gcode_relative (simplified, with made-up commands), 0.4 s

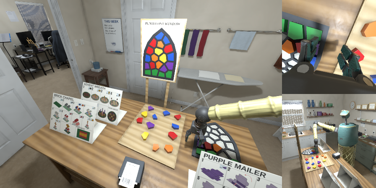R 609 -351 949, 0 0 -100, 47 88 0, 70. Base. Head 0 33. Camera 139 -2 1627, 83 0 -55, 0 -100 0

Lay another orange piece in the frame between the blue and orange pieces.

G91 G1 X3.4 Y103.1 Z-4.8 A-0.2 B-0.1 C20.4 S70.1
